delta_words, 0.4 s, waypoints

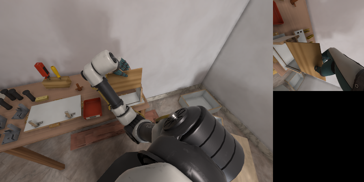R -62 418 497, 57 78 25, -48 7 87, 1, tips 15 38 124, 21 56 125, 4 53 125, -12 50 121, -27 51 109. Base. Head -49 48. Camera 723, 0 75 67, 100 0 0

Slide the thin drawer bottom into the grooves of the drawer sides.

R right 3 down 9 away 1 close 1t500504499i500497499m500500500r500500500l500501500 B500500500
